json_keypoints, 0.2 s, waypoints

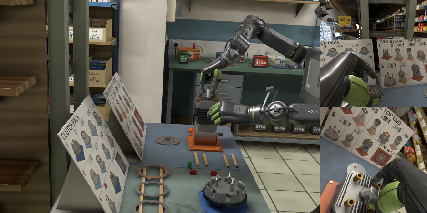R 529 -5 245, 1 0 -100, 99 -14 1, 12, tips 15 28 125, 15 67 125, 7 43 73, -10 40 65, -21 40 58. L 539 305 216, 46 -63 -63, -86 -15 -48, 15, tips 15 -26 124, 15 -68 125, 6 -43 74, -10 -40 66, -21 -39 60. Base. Camera 733 1591 611, 0 -96 -27, -100 -1 5
{"right": {"points": [527.9, -5.0, 365.2, 513.0, -2.4, 245.1, 544.6, -7.1, 245.3], "thumb": [14.8, 28.0, 124.5], "index": [15.5, 66.8, 125.5], "middle": [6.6, 43.0, 72.7], "ring": [-9.6, 40.1, 64.5], "little": [-21.4, 39.6, 58.5]}, "left": {"points": [483.6, 380.1, 291.3, 524.2, 302.2, 207.6, 554.5, 307.6, 224.6], "thumb": [14.8, -25.6, 124.4], "index": [15.1, -68.2, 125.4], "middle": [6.1, -43.3, 74.1], "ring": [-9.7, -39.9, 65.7], "little": [-21.4, -39.1, 59.7]}, "base": [0.0, 0.0, 0.000]}

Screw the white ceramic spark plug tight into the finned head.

{"right": {"points": [527.8, -4.8, 365.2, 510.3, -2.6, 245.1, 546.8, -6.5, 245.3], "thumb": [14.8, 24.0, 124.6], "index": [14.5, 68.8, 125.5], "middle": [6.6, 43.2, 73.8], "ring": [-9.7, 40.0, 65.5], "little": [-21.3, 39.1, 59.0]}, "left": {"points": [483.6, 380.4, 291.3, 524.1, 302.5, 207.6, 554.5, 307.9, 224.7], "thumb": [15.2, -25.3, 124.7], "index": [14.7, -68.6, 125.3], "middle": [6.1, -43.2, 73.7], "ring": [-9.7, -40.0, 65.7], "little": [-21.0, -39.2, 59.1]}, "base": [0.0, 0.2, 0.000]}
